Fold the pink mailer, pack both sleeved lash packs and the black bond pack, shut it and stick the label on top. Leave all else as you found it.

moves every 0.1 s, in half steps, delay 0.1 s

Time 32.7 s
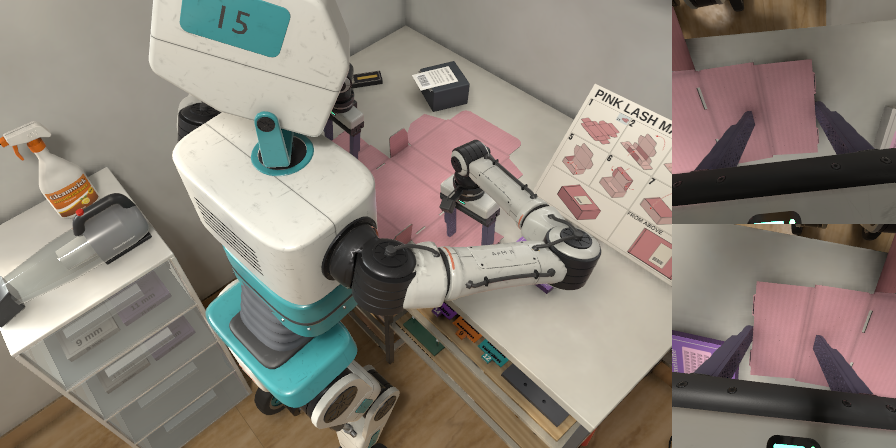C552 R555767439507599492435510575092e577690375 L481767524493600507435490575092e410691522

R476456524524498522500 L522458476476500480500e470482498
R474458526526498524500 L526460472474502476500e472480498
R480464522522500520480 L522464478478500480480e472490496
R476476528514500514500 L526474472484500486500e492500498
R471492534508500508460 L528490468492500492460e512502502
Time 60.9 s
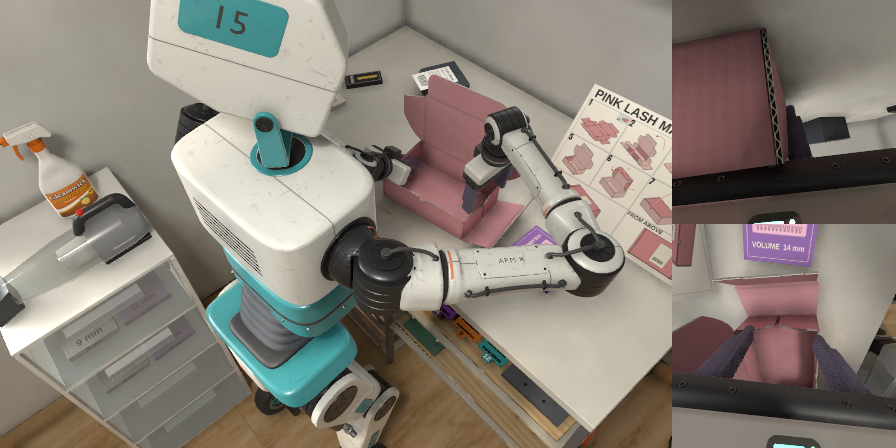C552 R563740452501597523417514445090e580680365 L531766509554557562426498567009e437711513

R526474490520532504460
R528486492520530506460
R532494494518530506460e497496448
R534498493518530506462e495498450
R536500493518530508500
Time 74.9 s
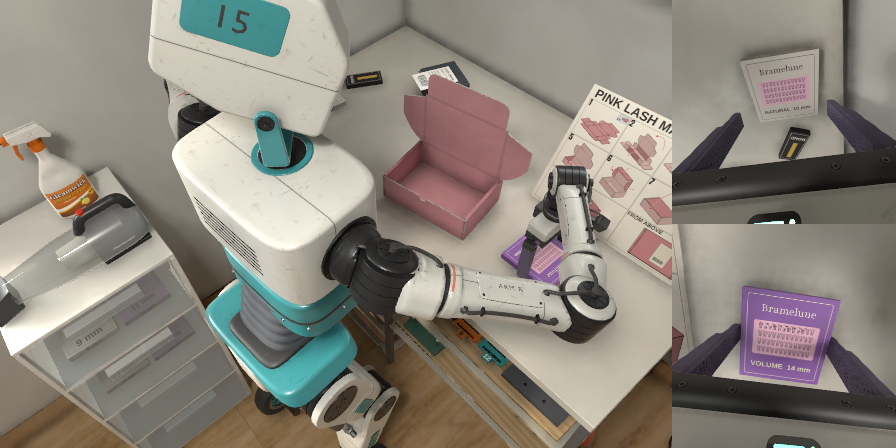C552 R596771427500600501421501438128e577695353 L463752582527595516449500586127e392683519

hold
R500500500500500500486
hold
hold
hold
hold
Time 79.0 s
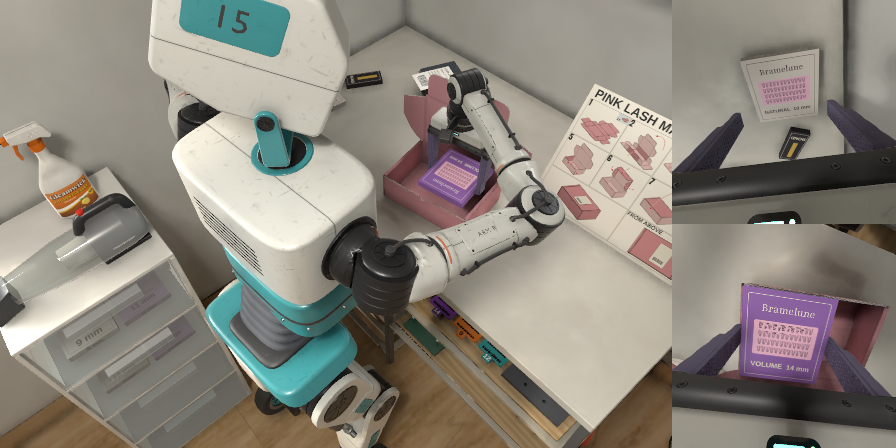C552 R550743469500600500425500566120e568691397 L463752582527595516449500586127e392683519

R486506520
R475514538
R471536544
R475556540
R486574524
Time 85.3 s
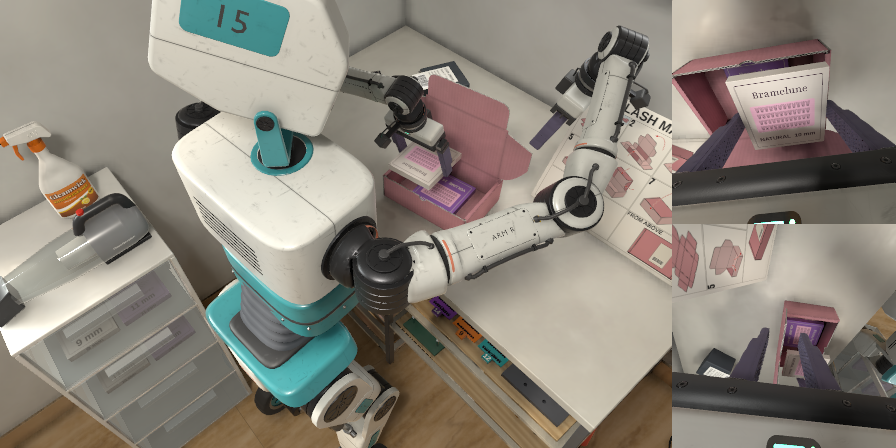C552 R591708463474594523434500425045e576672386 L535742483521595523426501567121e460689512

L546544479e536510471
L530560490
L514568498
L504564500
L502552500
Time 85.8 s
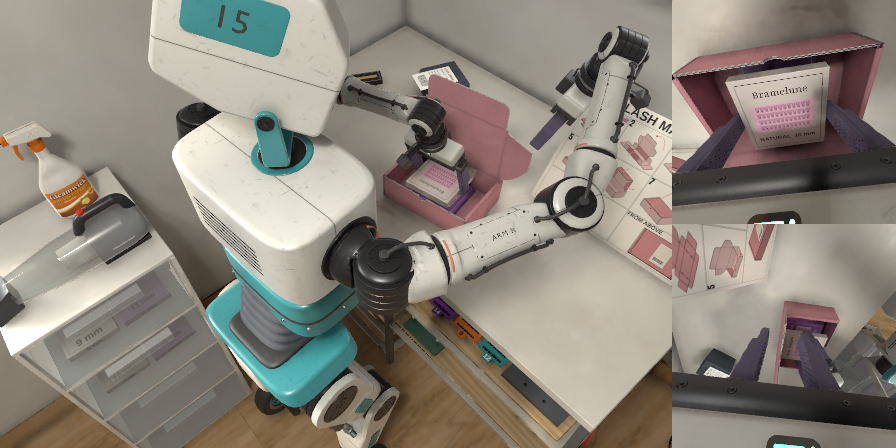C552 R591709463474594523434500425045e576672386 L544755479520595523425499566121e468694505

L500538502
L500526500500500500510
L498514500
L500504500
hold
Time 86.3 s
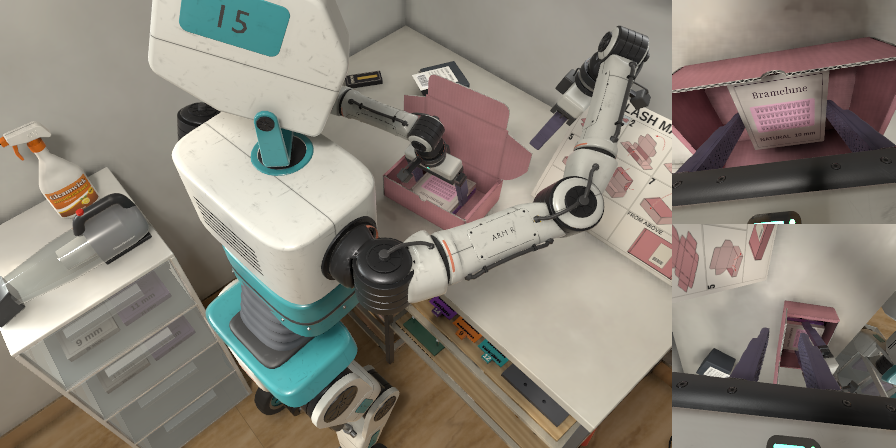C552 R591709463474594523434500425045e576672386 L544765479520595524425500566121e467698504

hold
hold
hold
hold
L500470500
L498438502
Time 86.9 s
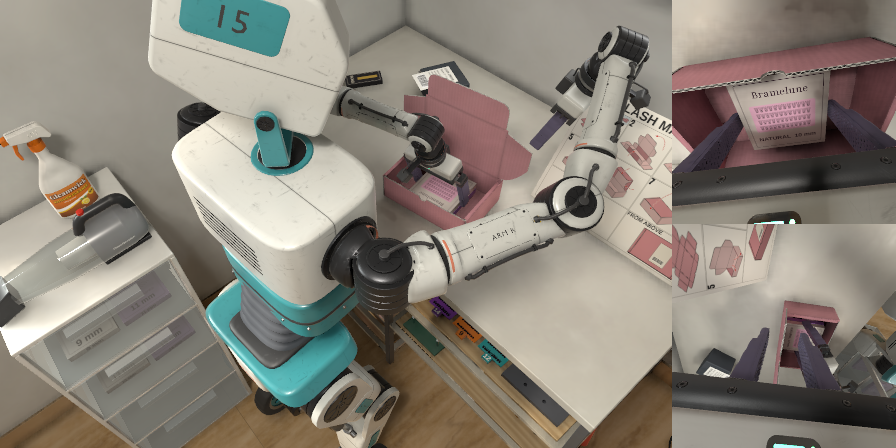C552 R591709463474594523434500425045e576672386 L544764479520595523425500566128e467699504

L486414508500498498500e494458520
L470410516502496498500e486452526
L448426533506492500500
L425450547506488500500
L411472555506484498500
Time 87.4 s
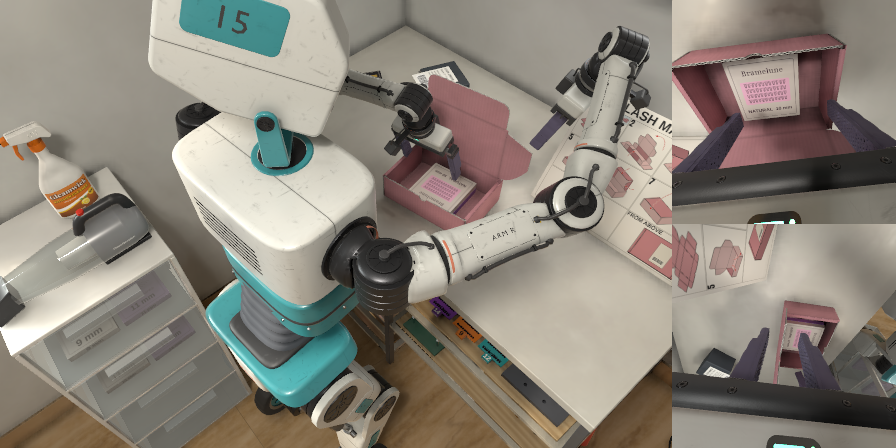C552 R591709463474594523434500425045e576672386 L536743485521594527422499563128e463689510

L407486559508484498500
L407492559510484500500e417492537
L405494557508484500500e416490529
L405494561508484500500e412492523
L409494567508482500500e406494519
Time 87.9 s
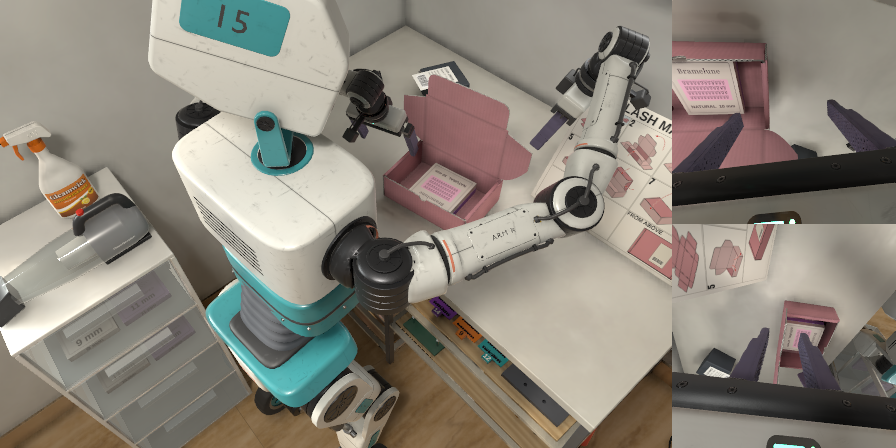C552 R591709463474594523434500425045e576672386 L510739501519591536414498551128e441687521

L425496579510480500500e414490513
L443500591510480498500e424492505
L468502601510482498500e444492501
L486504608510482498500e466494499
L498506612512480498500e480496500
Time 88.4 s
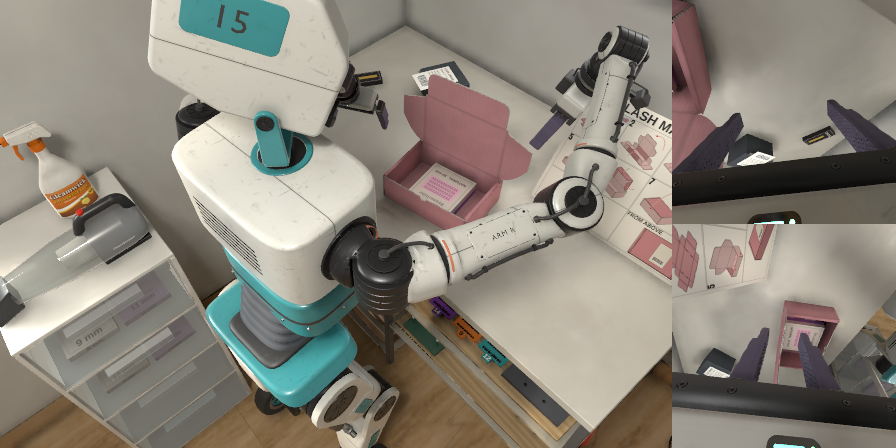C552 R591708463474594523434500425045e576672386 L495739525514587547406496535128e418685524

L504508612512482498500
L506506610512482498500
L506506610510482496500
L506506610510482496500
L506506610512482496500
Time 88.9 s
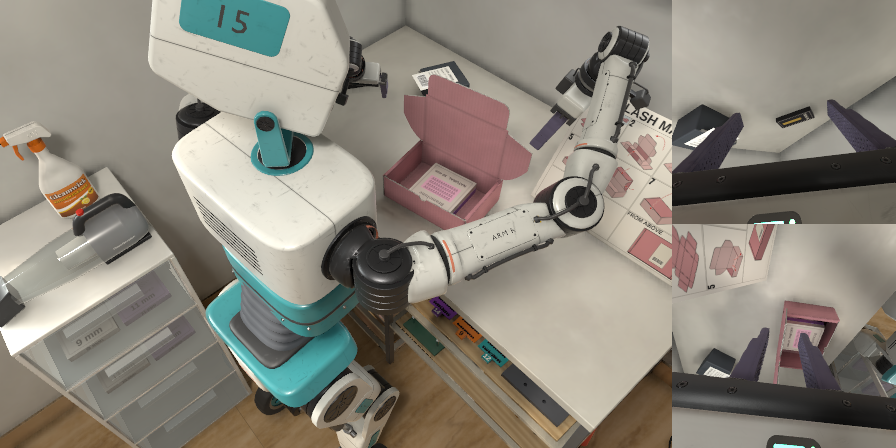C552 R591709463474594523434500425045e576672386 L496740556506582557401496517128e416685524

L508508608512482496500
L508508608510484496500e534502499
L508512608510484498500e540502497
L506518606512484498500e548508495
L507528596512484496500e556512493
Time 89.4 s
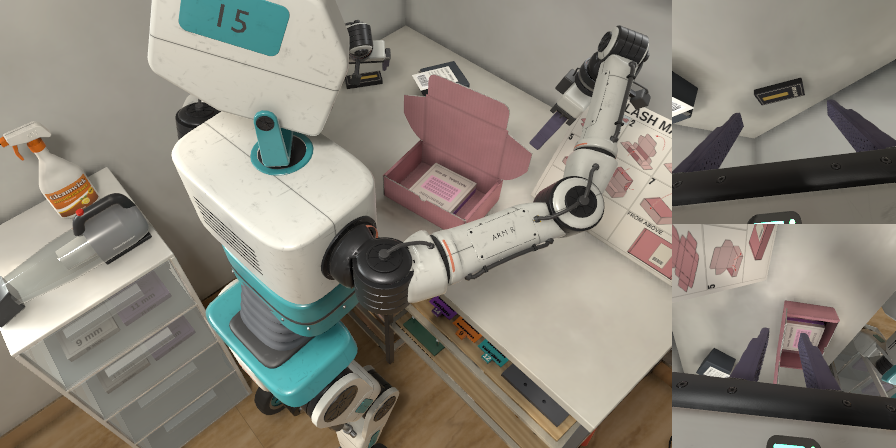C552 R591709463474594523434500425045e576672386 L497743586497577564400497499128e425686524

L507532584510486496500
L507530566508490498500
L505526548506494498500
L504516526504496498500
hold
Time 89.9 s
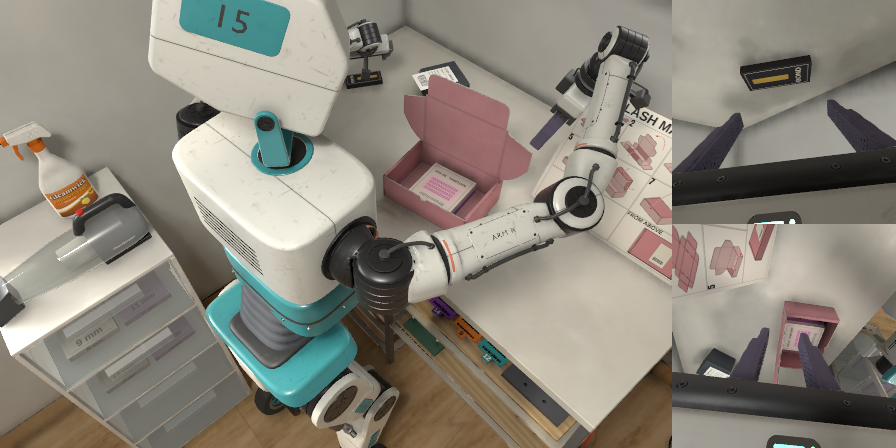C552 R591709463474594523434500425045e576672386 L498751605492572568401499488128e439689521

hold
hold
L502528502
L502554502
L502564502
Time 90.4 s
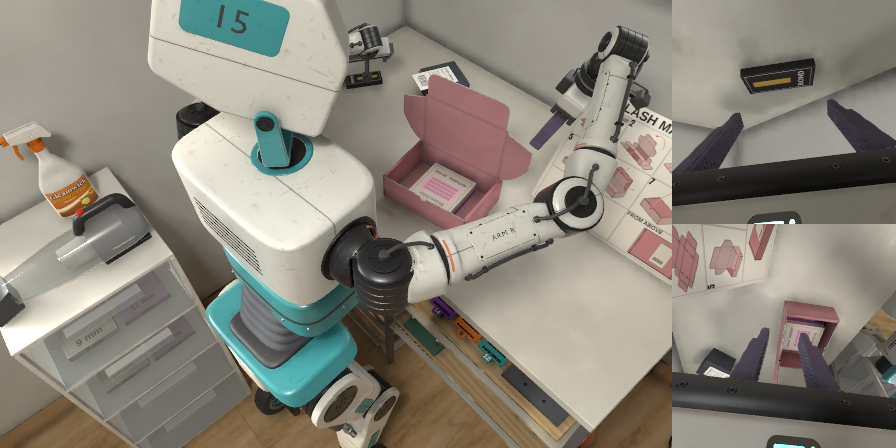C552 R591708463474594523434500425045e576672386 L498755606492572569401500488128e442691520

L502562502
L502552500
L502536500
L500518500
hold
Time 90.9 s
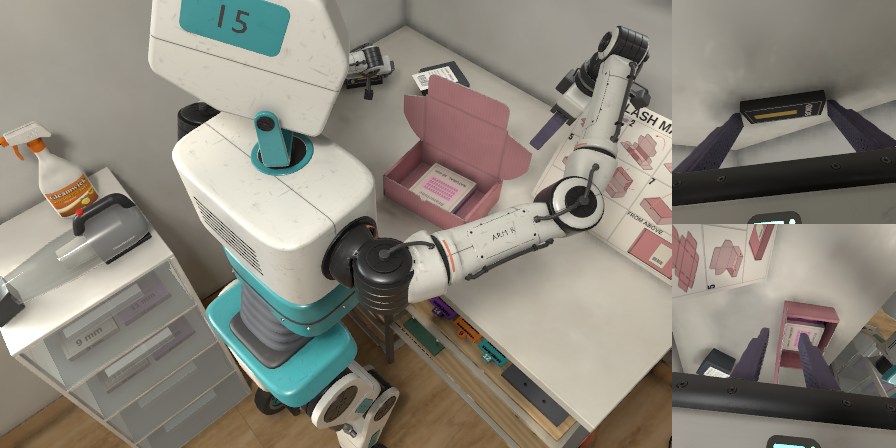C552 R591709463474594523434500425045e576672386 L499768606492572569401500488128e447698516

hold
L502500500500502500476
hold
L500500500500500500500
hold
hold
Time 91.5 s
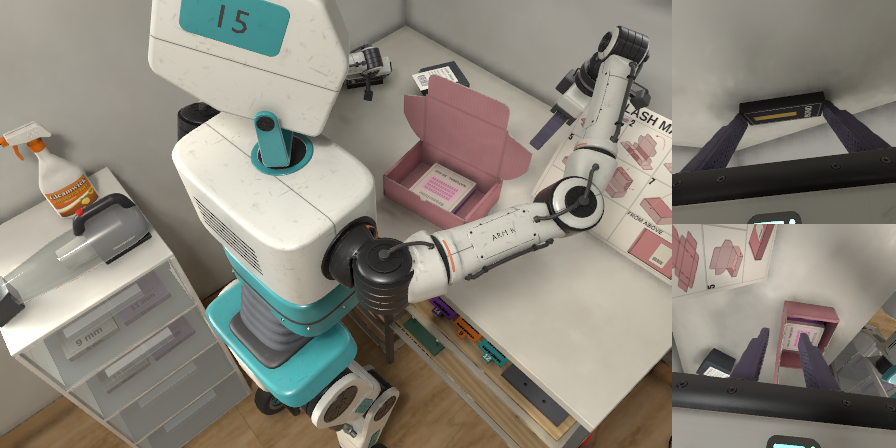C552 R591709463474594523434500425045e576672386 L499769606492572569401500489113e447698515

hold
L500496498
L500478498500500500490
L498456496
L498436480500502500500e456468525
L499428462500506500500e440462527
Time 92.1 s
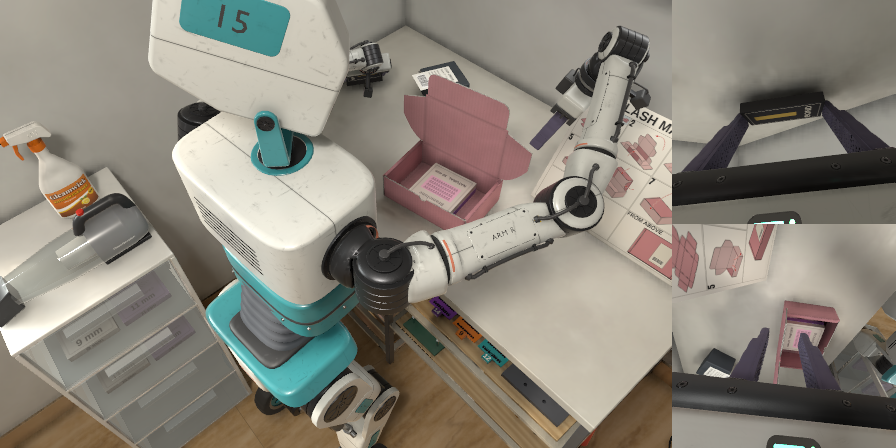C552 R591709463474594523434500425045e576672386 L499764605492572569401500489112e444696517

L497432440498510500500
L497442422498512500500
L497454410500514500500
L499464406500516502500
L498474402498518502500
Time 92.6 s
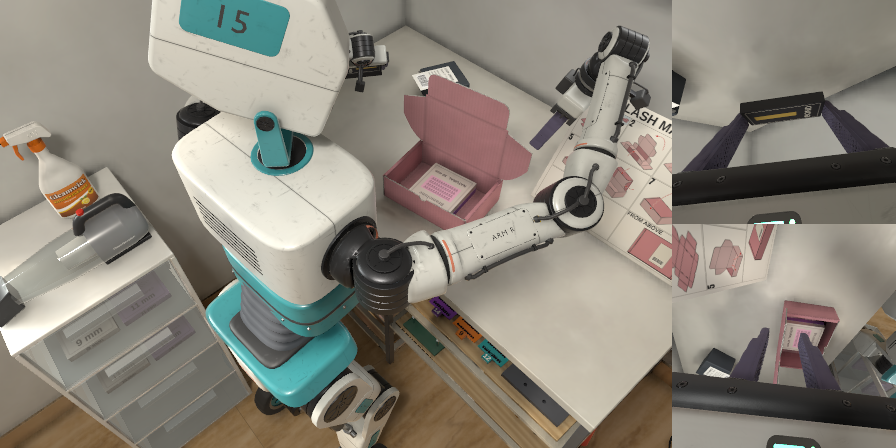C552 R591709463474594523434500425045e576672386 L498747588500571570400501499111e426689523

L496482400498520502500
L496490398498520500500e462492501
L498494396498520500500e468490500
L498494396500522502500
L498494396500522502500
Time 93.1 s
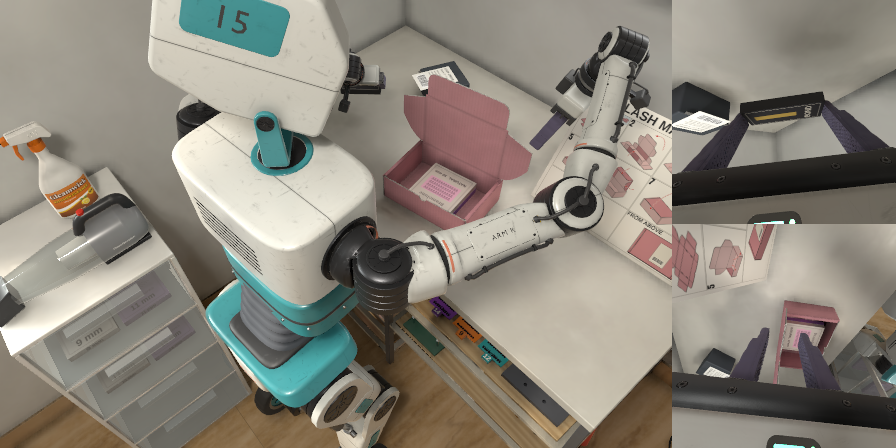C552 R591709463474594523434500425045e576672386 L498741560513572569402501518111e414687523

L504496396498522502500
L512496398498524500500
L524498398498524500500
L536500399500524502500e548510501
L551502405500524502500e562508501
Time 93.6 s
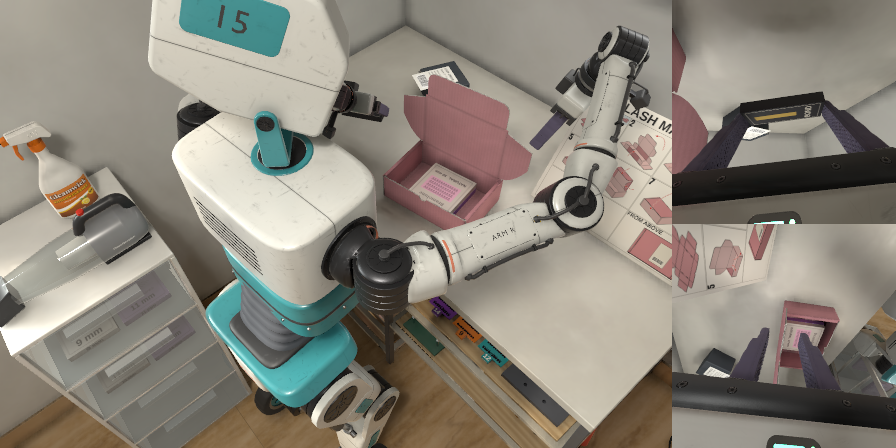C552 R591709463474594523434500425045e576672386 L500740532528572564408501539111e414688523

L559502409500524500500e568512497
L563502413498522500500e574514493
L563502415498520500500e582516485
L567502417500516500500e586518481
L567502421500514498500e590514471
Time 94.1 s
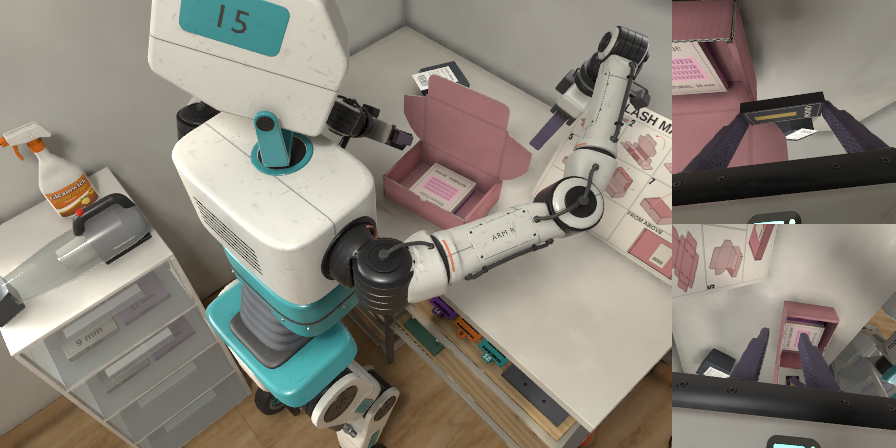C552 R591709463474594523434500425045e576672386 L515740507540572557418500558111e434692521

L565500427500512498500e582510469
L559500435500510500500e573508467
L547502445e562506469
L535500459498504500500
L520500478498504498500
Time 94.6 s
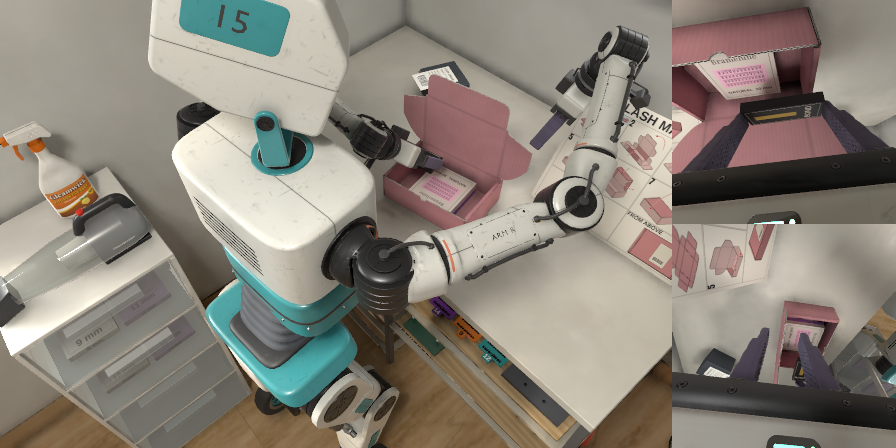C552 R591709463474594523434500425045e576672386 L531741488545572553424500565111e456695512

hold
L500500500
hold
L504500498
L524506490
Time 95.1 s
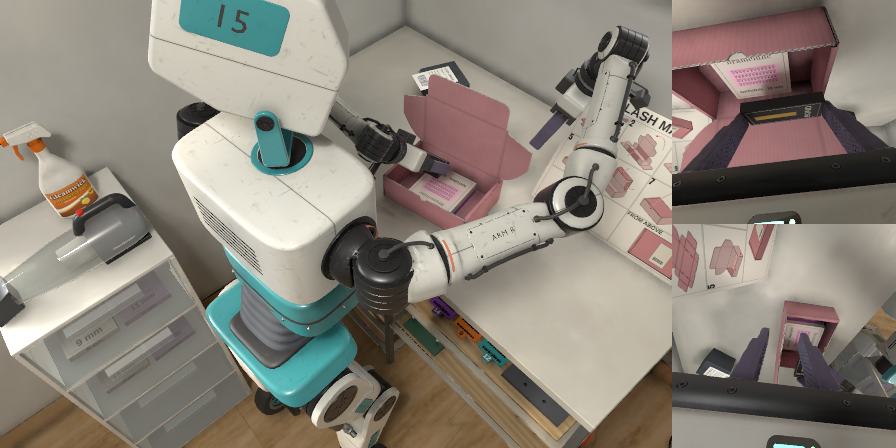C552 R591709463474594523434500425045e576672386 L534740485546572552425501566111e459695511

L544514479
L548536477502500500500
L542558481
L526566490e512524480
L510560498
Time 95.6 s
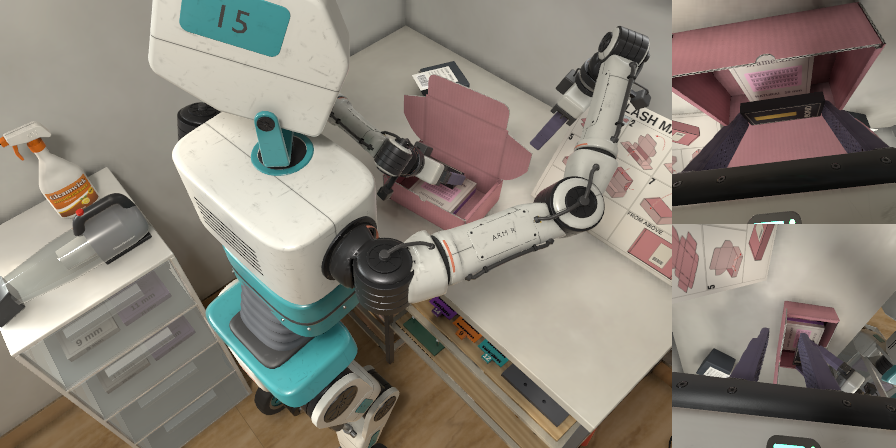C552 R591709463474594523434500425045e576672386 L544748480546572553425500566111e466699504

L502546502
L500532502498500500516
L498518500
hold
L500500500
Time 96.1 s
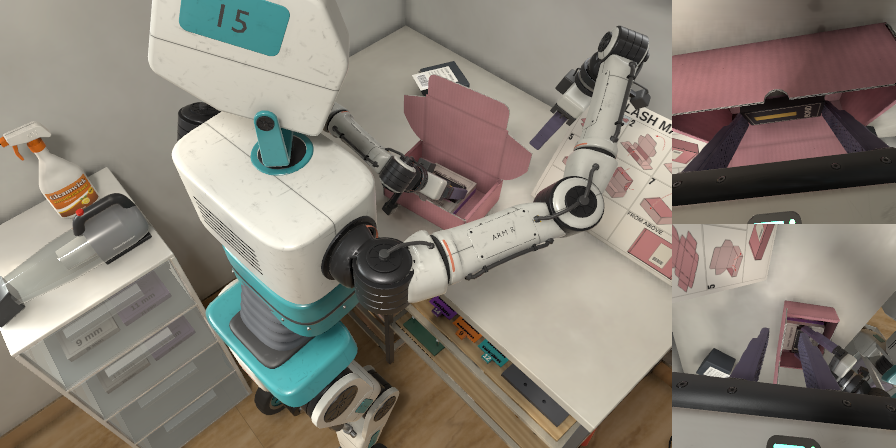C552 R591709463474594523434500425045e576672386 L545759480546572552425500566111e465704502

hold
hold
hold
hold
L500472500
L498440502500502500500
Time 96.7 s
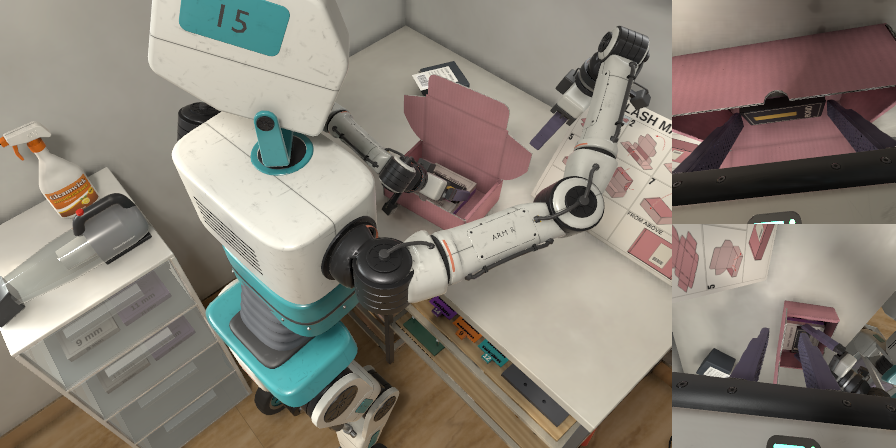C552 R591709463474594523434500425045e576672386 L545759480546572552425500566127e465704502

L488420510500508502500e492456526
L476416520500514506500e475446542
L460428533500522508500e445448555
L447446543500530510500e413454563
L441458547500534510500e395458560
